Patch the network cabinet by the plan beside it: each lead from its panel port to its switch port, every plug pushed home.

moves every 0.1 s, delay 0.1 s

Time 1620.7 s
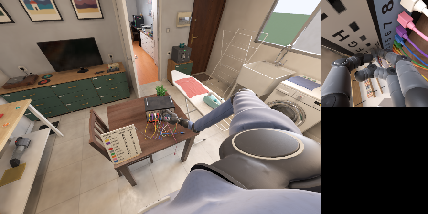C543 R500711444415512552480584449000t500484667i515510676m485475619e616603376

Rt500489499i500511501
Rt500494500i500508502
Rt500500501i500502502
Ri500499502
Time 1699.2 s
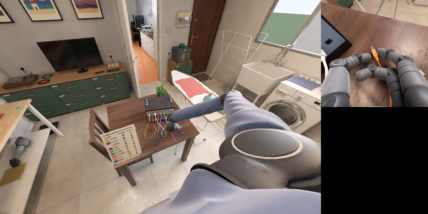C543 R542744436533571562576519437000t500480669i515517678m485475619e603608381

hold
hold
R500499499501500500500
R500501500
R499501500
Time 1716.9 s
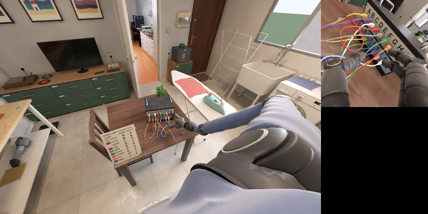C543 R518714432436542564546454576056t500462676i515546678m485534672e644597354

Rt500499501m500506503
Rm500506503
Rm500506503
Rm500505502
Rt500512500
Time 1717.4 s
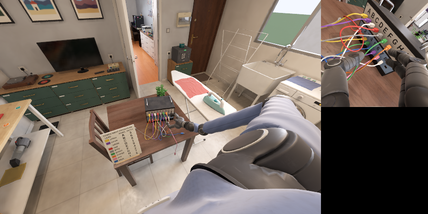C543 R518714432436542564546454576063t500460677i515546678m485545677e644597354

Rt500515501
Rt500515500
Rt500513500
Rt500509499
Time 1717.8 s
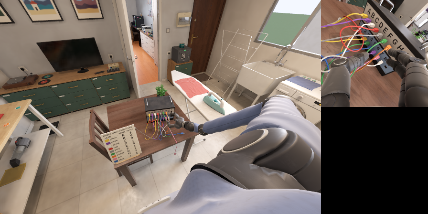C543 R518714432436542564546454576046t500477677i515546678m485546678e644597354

hold
hold
hold
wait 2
R490496502500499501500
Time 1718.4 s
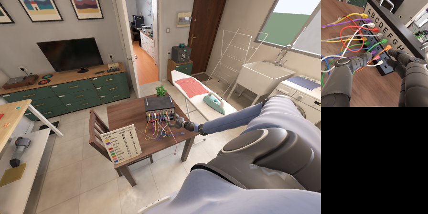C543 R518714432436542564546454576041t500482677i515546678m485546678e644597354

R482495504
R482499503501499500500
R487504499
R490505497
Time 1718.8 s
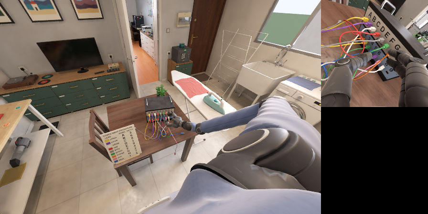C543 R512715433435541564545454576041t500482676i515546678m485546678e642600356

R491505497
R494503499
R498500502
R500498505
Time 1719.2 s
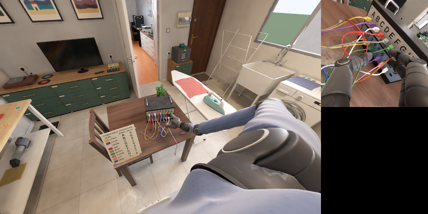C543 R509716433435541564546454576041t500483676i515546678m485546678e640603356

R499498505
R498498503
R499497503m500501501
R499497503m500503501
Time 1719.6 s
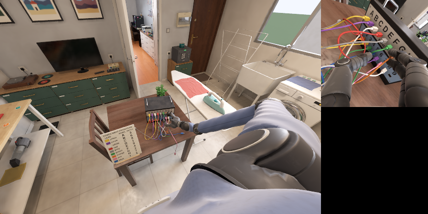C543 R509716435435541564546454576040t500482676i515546678m485544677e639603356

R498497504m500506502
R497497504i500501500m500510502
R497497505i500502500m500513502
R497498506i500503500m500517501
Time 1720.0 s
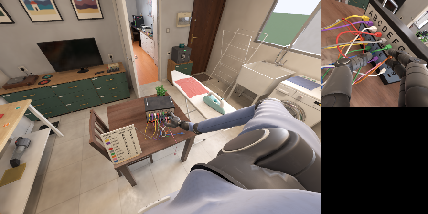C543 R509716436435541564546454576039t500482677i515546678m485541678e639604357

R498498507m500519500
R498497507i500501500
R498496507i500499500
R498496507
